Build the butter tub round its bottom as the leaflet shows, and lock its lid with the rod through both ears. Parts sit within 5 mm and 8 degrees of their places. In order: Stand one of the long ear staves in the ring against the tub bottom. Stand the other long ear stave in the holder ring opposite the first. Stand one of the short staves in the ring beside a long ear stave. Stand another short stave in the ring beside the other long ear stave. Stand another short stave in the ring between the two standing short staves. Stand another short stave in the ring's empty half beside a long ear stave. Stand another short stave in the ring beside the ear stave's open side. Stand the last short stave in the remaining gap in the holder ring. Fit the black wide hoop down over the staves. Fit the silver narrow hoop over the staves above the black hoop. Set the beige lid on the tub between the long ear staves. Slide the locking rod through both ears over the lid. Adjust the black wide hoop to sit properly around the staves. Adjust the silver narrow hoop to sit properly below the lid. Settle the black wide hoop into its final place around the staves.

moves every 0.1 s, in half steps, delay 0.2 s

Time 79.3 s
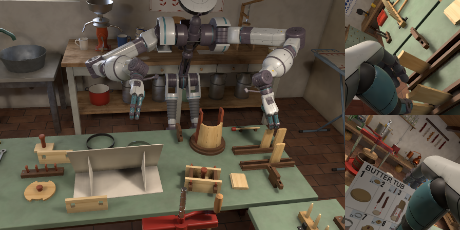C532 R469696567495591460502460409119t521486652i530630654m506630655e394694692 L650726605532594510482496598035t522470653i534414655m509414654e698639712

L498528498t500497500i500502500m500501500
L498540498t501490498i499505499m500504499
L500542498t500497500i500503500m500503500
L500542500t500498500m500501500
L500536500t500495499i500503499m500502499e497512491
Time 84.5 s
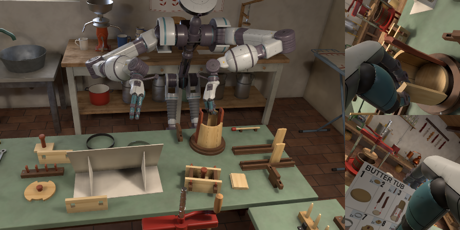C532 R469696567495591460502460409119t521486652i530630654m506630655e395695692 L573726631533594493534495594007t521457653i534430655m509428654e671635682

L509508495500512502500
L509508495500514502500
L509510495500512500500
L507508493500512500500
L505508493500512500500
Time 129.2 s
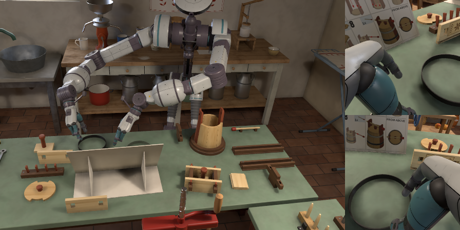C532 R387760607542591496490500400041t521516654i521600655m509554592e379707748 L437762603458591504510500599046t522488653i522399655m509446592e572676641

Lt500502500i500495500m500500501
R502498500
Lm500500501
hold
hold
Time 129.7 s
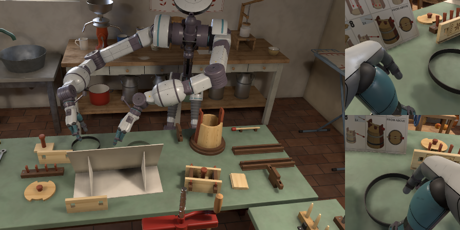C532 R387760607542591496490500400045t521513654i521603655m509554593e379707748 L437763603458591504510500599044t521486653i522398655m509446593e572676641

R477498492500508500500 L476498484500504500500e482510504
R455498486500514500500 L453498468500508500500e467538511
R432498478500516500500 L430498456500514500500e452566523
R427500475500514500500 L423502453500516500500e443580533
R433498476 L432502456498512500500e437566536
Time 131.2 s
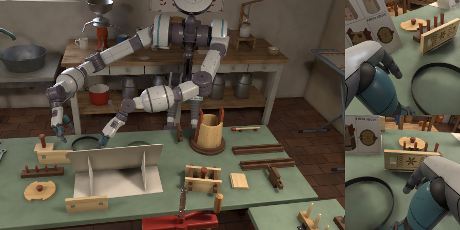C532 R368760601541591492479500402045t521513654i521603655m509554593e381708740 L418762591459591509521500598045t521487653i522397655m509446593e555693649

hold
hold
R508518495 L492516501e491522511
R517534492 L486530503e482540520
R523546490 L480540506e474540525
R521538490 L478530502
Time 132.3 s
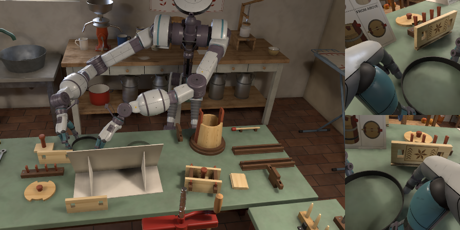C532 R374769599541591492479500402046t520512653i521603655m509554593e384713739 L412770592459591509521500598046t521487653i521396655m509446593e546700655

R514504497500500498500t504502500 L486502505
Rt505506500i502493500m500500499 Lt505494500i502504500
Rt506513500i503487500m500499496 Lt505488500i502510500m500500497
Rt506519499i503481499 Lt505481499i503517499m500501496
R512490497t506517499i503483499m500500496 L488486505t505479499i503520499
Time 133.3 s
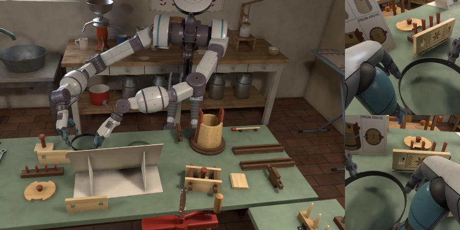C532 R376761598541591491478500402045t516514653i520605654m509554586e382710740 L411762592459591508520500598045t515486653i520396654m509446586e547697654

R530426499t507502501i501496501m500501498 L507424509t508496501i501504501
R564446502i501497501m500501501 L541442512t508497501i501503501m500499499
R601462505t507502501m500500504e488484521 L578458515t507498501i501502500m500499502e597488465
R621464507t508505501i501494500 L598462517t508496501i501504500m500500504e613488465
R625460508t509510500i502488500m500500502 L604460518t509492501i502508500m500500503e616486471
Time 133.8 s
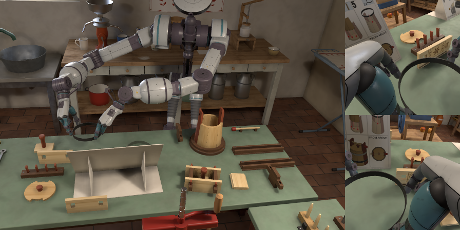C532 R384743599541591492479500402047t515513653i520606655m509555583e378702743 L420744593459591508520501598047t515488653i520395655m509445582e560688646

R623460509t510518499i503481499m500501499 L602458519t509488500i502512500m500500499e614486477
R621460509t510522498i503478498m500500497 L598460519t506489500i502511500m500500496e611484484
R621458507500498496500t510519499i503481499m500500496 L598458519t506490500e608482490
R623454507498496496500t510514499i502486499m500500496 L600454519502500502500t506492500i502509500m500500497e606478494
R623454507500494498500t510510500i502490500 L601452523502498502500t506494500i502508500m500499497e602478498
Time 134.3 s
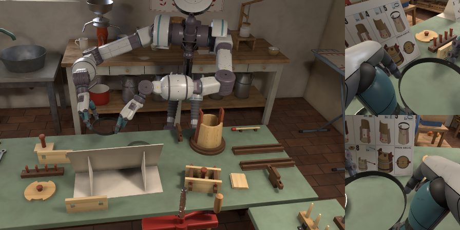C532 R412733602540591491479500402045t516514653i520604655m509555583e376700745 L448734596459591507520501598045t515486653i520395654m509446582e590684640

R623454507500492498500t510507500i501493500m500501497 L601454525502496500500i502507500e601478503
R621452505500492498500t509505500i501495500 L599452525502496500500t507495500m500499499e597476507
R621454507500492496500t508504500i501496500m500500501 L599454525502496500500t507496500i502506500m500500501e598476513
R623454507500492496500t508504501i501497500m500499503 L599454525502496500500t507497501m500500502e598476517
R623454507500492498500t507503501i501498500m500499505 L601452523502496502500t507498501i502505501m500501503e596474521
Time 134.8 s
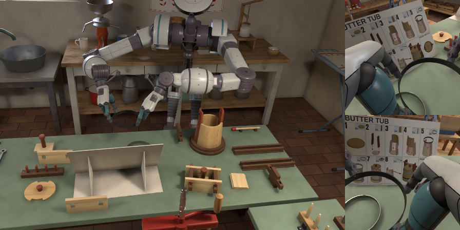C532 R437723604540591493483500401047t516513653i520604654m509556579e378701739 L472724599458591505515501599046t515486652i520394654m509444579e611680641

R625456508502492498500t506503501m500500505 L603456525504496500500i502504501m500501504e595474525
R625456506502492498500t506504500i501497500m500500504 L603458523502498500500t507498501m500501504e595474531
R623458507500492498500t507508500i502493500m500500501 L603458523502498500500t507495500i502507500m500500503e596474537
R625462506500492498500t508512500i502489500m500500498 L603464523502496502500t507490500i503512500m500500501e596478543
R625462508500492498500m500500496 L605464522502496502500t507484499i503518499m500499498e595478547
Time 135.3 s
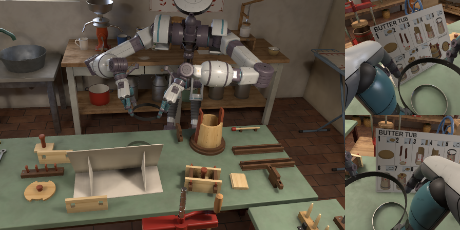C532 R467711606541591496490500401048t514512652i520605654m509555585e386707723 L503712604458591503509501600047t515487653i520394654m509446585e642673649

R627466508500492498500t508510500i502491500 L605468522502496500500m500500496e595480553
R629472510500492498500t508508501i502492501m500500497 L605470524502496500500t507488500i503514500e592480558
R629472510500492498500t508507501i502494501m500501498 L605472522t506492500i502510500m500500497e593480566
R629478510500492498500t508506501 L607480524502498500500t507494500i502508500m500499497e591484572
R629480510500492498500t508507501i502493500m500500501 L607482522500496502500t507496500i502506500m500499499e588486578
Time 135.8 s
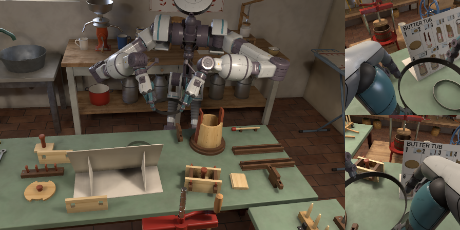C532 R495703608542591498495500400048t513512652i520605655m509555580e398710704 L531704608458591501503500600046t515486653i520394654m509445581e667668664

R631486510500492498500t508512500i502488499 L609486524502496502500t506498501i502505501m500500501e584488585
R632492512500492498500t509519499i503482499 L609492524502496500500t506498501m500501504e585490591
R632496512500492498500t509518499i503483499m500500499 L609496522t506499501i501504501m500501505e579488595
R630502512500492500500t508514500i502487500m500501498 L609502522500498500500t506496500i502508500e572490600
R630506512498492498500t508510500i502490500 L608506520500498502500t506490500i502513500e566490604
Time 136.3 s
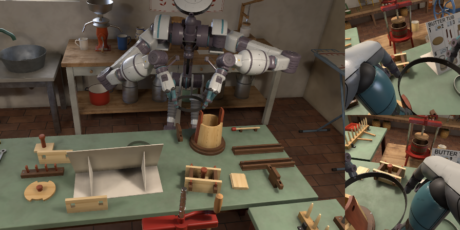C532 R524700611542591501501501400047t513513652i520604654m509555581e416713687 L560701613458591498497500600047t515487653i520393655m509445583e688665686

R624508511498494498500t508507500i502493500m500501498 L600510519t506483499i503519499m500500499
R608514512t508505501i502494500m500500499 L586516516502502502500t506482499i503520499m500499497
R579510509t508505501i502496500m500499502 L557512511t506485499i503517499m500500496
R545506506t508505501m500499504 L521506506t506489500i502514500
Rm500499504 Lt506492500i502510500m500499497
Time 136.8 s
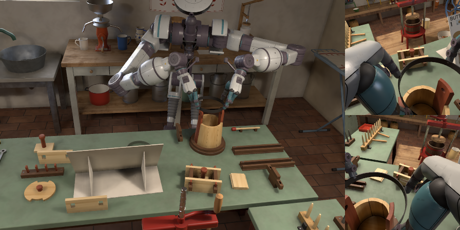C532 R549703613541591502504500400049t514512652i520605654m509556579e434715675 L585703616458591497494500600045t515486653i520395654m509445582e702663710

Rt508507501i502493501 Lt507495500i502508500
Rt508508501m500500499 Lt507496500i502506500m500499499
R510502501m500501497 L488504505t507498501i502505501m500501502
R512516501502498500500t508510500i502490500 L490520505502504504500t506499501m500501504
R510532501504498502500t508515500i502485500 L488536505504504504500i501504501m500501506
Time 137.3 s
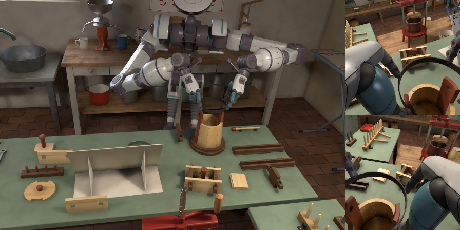C532 R550703613542591502504500400048t513512653i520605655m509555581e435716675 L586704616458591498495500600047t515486652i520393654m509444580e702663711

R510542501504500502500t509517499i503483499m500500499 L488546503504502504500t506496500i502507500
R508544501t509516499i503484499 L486548503t506491500i503512500m500500502
R510554503t508514500i502486500m500500499e494524519 L488556503t506484499i503519499m500500498
R511564505500498498500t508512500i502489500 L488562505t506482499i503520499m500500496
R510570503t508509501i502492500 L488570505t506485500i503517500
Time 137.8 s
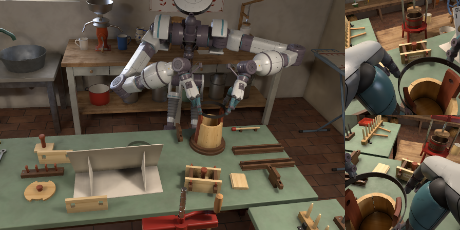C532 R550713613540592504503503400047t513513652i520604654m509556579e435720678 L586714616457590500494498600046t515486653i520394654m509445585e703666711

R510572503t509507501i502494500 L488574503500504502500t506490500i503513500m500500497e495514492
R510574503t508507501 L488574501t506493500i502510500m500499497
R510574503 L488574503t506496500i502508500
R508576503t508509500i502491500 L486576505t506497500i502507500m500499500
R508574503t508510500i502490500e496528526 L486572505i502505501m500500502
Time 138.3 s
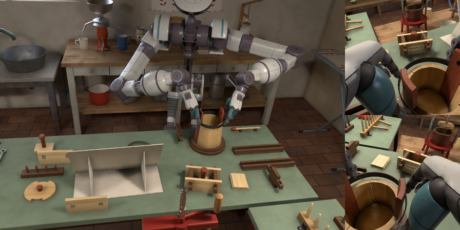C532 R551729613540591504504503400048t514512653i520605654m509556579e433726684 L586730616457590500495497600046t515486653i520394654m509445580e702668711

R510568503t508511500 L488566503t506497501m500501504
R510556503t508510500 L488556503t506497501m500501504
R510536503t508509500i502492500 L488536503t505495500i502508500
Rt508507500 Lt506490500i503512500
Ri502493500 Lt506484499i503518499m500500498
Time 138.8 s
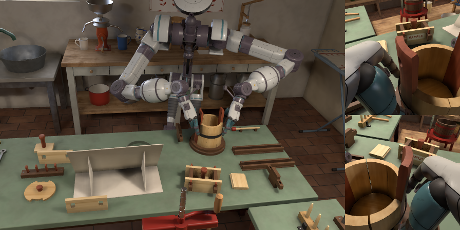C532 R550746613540591504503503400048t514513652i520605654m509556579e431734691 L586747616457590500495497600047t515487653i520394654m509445584e701675710

Rt508506501i502494500m500500501 Lt506485500i503517500m500500497
Rt507505501i501496500m500500502 Lt506488500i503514500m500500496
R510506503t507504501i501497500m500499504 L486506503t506493500i502510500m500499497
R510516503m500499504 L486516505500504500500t506495500i502508500
R510526503t508506501i502494501 L488526505t506497500i502506500m500499500
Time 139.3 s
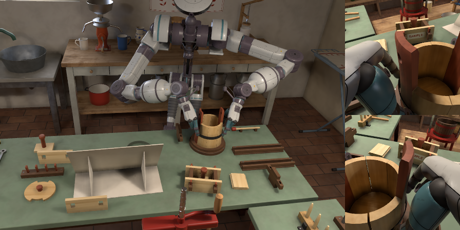C532 R550746613540591504503503400048t514512652i520605654m509555581e431734692 L586747616457590500495498600046t515486653i520394654m509445580e701675709

R510532503m500500501 L488530503m500500502
R510530501t508508501i502492501m500500498 L488530503t505497501i502506501m500501503
R508526501t507510500i502490500m500501497 L486526503m500501503e495506490
R508520503t508515500i503485500 L488520503t505497501i502505501m500501503
R510516503t508517499i503484499m500501498 L488512503t505495500i502509500
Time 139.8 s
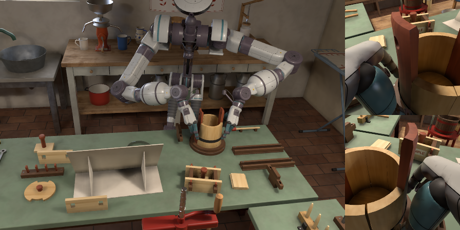C532 R550753613540591504504503400048t514512653i520605655m509555582e432737695 L586754617457590500495498600047t516487653i520393654m509445582e700677709

R510510503t508515500i503485500m500500498 L488510505t506489500i503513500
Rt507514500i502487500 L488504503t506483499i503520499m500499498
Rt507511500i502489500 Li503519499m500499497
R510500503500498498500t507509500i502491500 Lt505487500i503516500m500500497
Lt505490500i502513500m500500497
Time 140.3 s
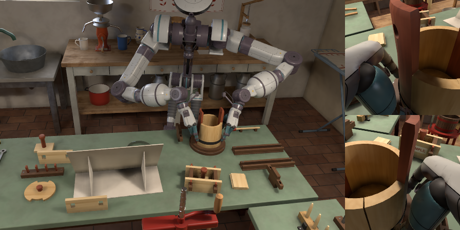C532 R550755613541591504503502400047t514513652i520605655m509556579e431737696 L586756617457590500495498600045t516486653i520394654m509445583e700678708

Ri502491500 Lt505494500i502510500
R508500501t506507500i502493500 L490498503t504496500i502506500
R496496500t502502500i501498500 L500498504t501498500i500502500m500500501
R484490499t500499500i500501500 L514496505t500500501i500500501
R474472498 L527494506t500501500i500499500
R467450495t499497500m500500501e473470490 L537492505498500500500t499501500i500499500
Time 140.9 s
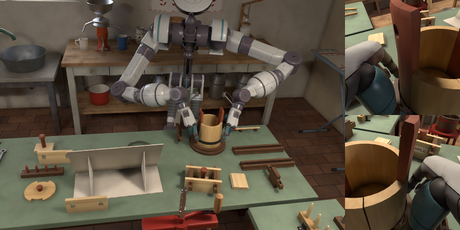C532 R550755613541591504504502400048t514512652i520605655m509555579e431737696 L586756617457590500495498600046t516486653i520393654m509445579e700678709

R455430488t503496500i500502500m500499506e464458485 L538474496496500498500t502505500i500497500m500501506
R438424484500502502500t505497501i501501500m500500507e457452488 L543454488493500495500t504507500i501496500m500500507
R418436478501504506500t506498501i501501500m500500507e451452496 L548430479489502491500t505506500i501498500m500500508
R403458475499506510500m500500507e448454505 L556418479485502489500m500500507
R397484471499508514500t503500500m500499506e447462515 L560410476483502490500
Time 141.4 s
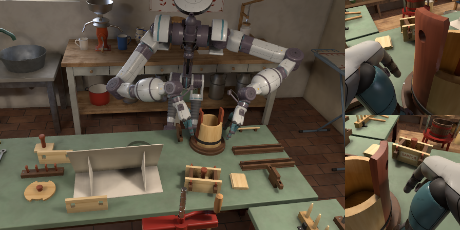C532 R541742612541591503504502400051t516509653i520607655m509555584e423730695 L595751616458591498496500600051t517489653i520391655m509446585e703673715

R395502472499510514500m500499505e450470523 L560408476485500489500t501501500m500500503
R395516470499510514500m500500503e452474529 L562408474485500489500
R395528470501510514500 L562412474485500489500m500500501
R397536471501508514500 L562410474483502490500
R401540473499508514500 L560410476483502492500
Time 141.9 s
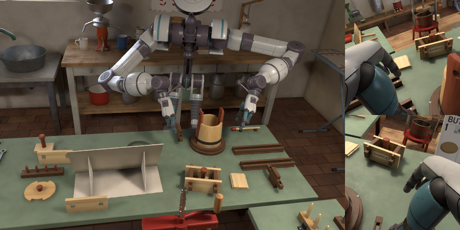C532 R515739605532595500496501400052t521509653i521607655m509554592e411721699 L610730610467593486498514599055t521493653i521391654m509445592e708665726

R401544471499510516500 L560408476483500492500
R403546473499510516500e472486523 L558412478483500490500
R405548471501510514500e474484521 L552422479485500491500
R405548471501508514500 L543436482489500493500
R417542476501508512500 L525462490494500497500
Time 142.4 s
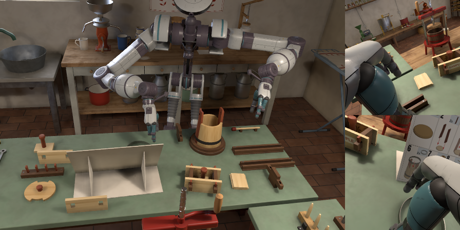C532 R489749597520598499489501401052t521509653i521607655m509554593e402718706 L625707603474593473500528596055t521493653i521391654m509446593e710660735

R432536480501506510500
R461520488499504506500
R486506495498502504500
hold
hold
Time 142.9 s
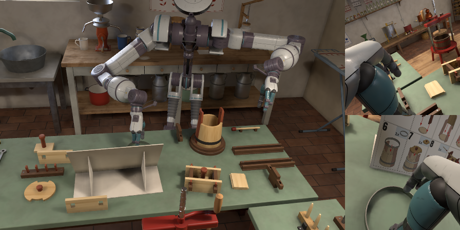C532 R470758591511599498483500402052t521509653i521607655m509554593e398716710 L631698601477592468501533594055t521493653i521391654m509446593e710659738

L500500500
hold
hold
L502498500
hold
hold
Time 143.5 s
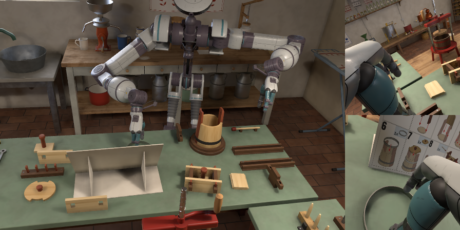C532 R470758591510599498482500402052t521509653i521607655m509554593e398716710 L631698601477592468501533594055t521493653i521391654m509446593e710659738

hold
Ri500501500
Rt500494500i501509498m500501505
Rt499476497i503527492m498516527
Rt498461490i506542483m497557546
Rt500459482i507540480m497589536
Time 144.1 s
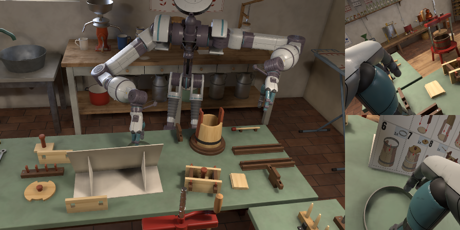C532 R470758591510599498482500402057t521506653i522612654m509555596e398716710 L631698601477592468501533594055t521493653i521391654m509446593e710658738

Rt500468480i506525486m499583514
Rt499483486i504514490
Rt501492492m501524492
Rt501498496m500512495
Ri500501499
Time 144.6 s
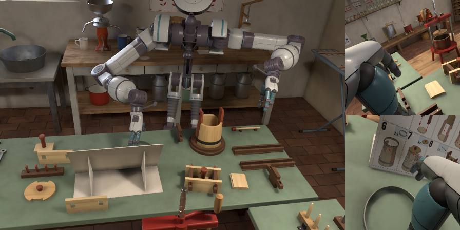C532 R470758591510599498482500402119t520456632i530659631m506653635e398716710 L631698601477592468501533594055t521493653i521391654m509446593e710658738

hold
Rt520512509i501503499m500503500
Rt560547513i503507497m500508501
Rt582589498i506514492m500521498
Rt564621470i506514491m501526493
